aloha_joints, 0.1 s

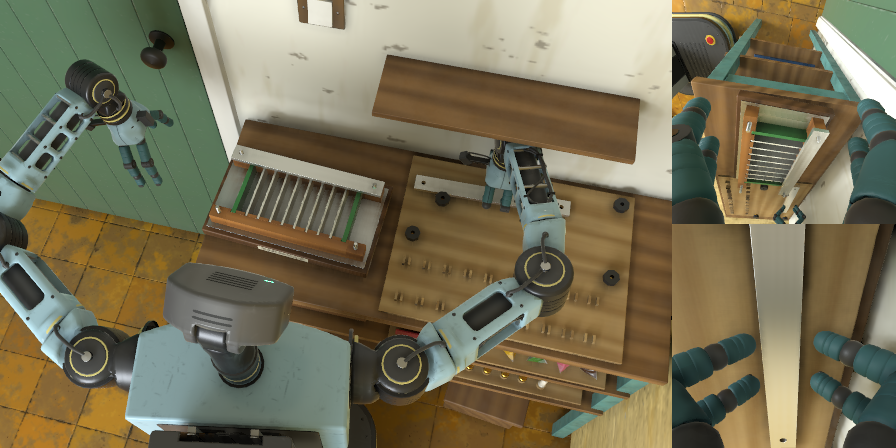R joints 93 61 -101 71 94 -82 18, 531 -445 28, 0 0 -100, 99 -16 0, 39, tips 19 -26 111, 19 28 114, -19 29 114, -19 -27 111. L joints 104 54 -89 87 -71 95 35, 512 245 185, -1 -24 -97, 100 -1 0, 112, tips 19 66 131, 19 -66 131, -19 -66 131, -19 66 131. Torso joints 577. Base. Camera -209 -183 1409, 43 5 -90, 5 -100 -3
[1.814, 0.939, -1.552, 1.516, -1.233, 1.656, 0.610, 1.00, 0.019, 0.066, 0.131, 0.019, -0.066, 0.131, -0.019, -0.066, 0.131, -0.019, 0.066, 0.131, 1.622, 1.071, -1.762, 1.233, 1.643, -1.439, 0.320, 0.35, 0.019, -0.026, 0.111, 0.019, 0.028, 0.114, -0.019, 0.029, 0.114, -0.019, -0.027, 0.111, 0.577, 0.000, 0.000, 0.000]

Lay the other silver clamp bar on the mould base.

[1.814, 0.939, -1.552, 1.516, -1.233, 1.656, 0.610, 1.00, 0.019, 0.066, 0.131, 0.019, -0.066, 0.131, -0.019, -0.066, 0.131, -0.019, 0.066, 0.131, 1.605, 1.059, -1.763, 1.212, 1.642, -1.421, 0.310, 0.31, 0.019, -0.024, 0.110, 0.019, 0.025, 0.111, -0.019, 0.025, 0.111, -0.019, -0.024, 0.110, 0.577, 0.000, 0.000, 0.000]
